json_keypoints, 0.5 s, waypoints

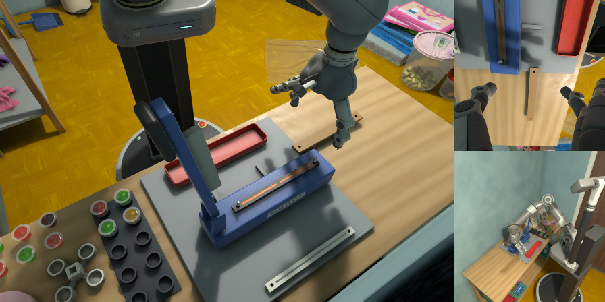R 469 337 151, -1 0 -100, -96 -28 1, 131, tips 0 -79 176, 30 125 157, 0 75 178, -30 125 157. Base. Camera 893 -7 686, -58 17 -80, 28 96 0
{"arm": {"points": [470.3, 337.8, 270.8, 541.3, 358.6, 149.9, 396.7, 316.4, 151.6], "thumb": [0.0, -78.8, 176.1], "index": [30.3, 124.9, 156.8], "middle": [0.0, 75.1, 178.0], "ring": [-30.3, 125.0, 156.7]}, "base": [0.0, 0.0, 0.000]}

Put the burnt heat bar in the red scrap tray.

{"arm": {"points": [522.3, 268.4, 265.6, 577.7, 284.6, 145.4, 466.3, 252.2, 145.7], "thumb": [0.0, -65.1, 175.3], "index": [30.3, 124.3, 157.3], "middle": [0.0, 51.7, 178.0], "ring": [-30.3, 125.1, 157.0]}}
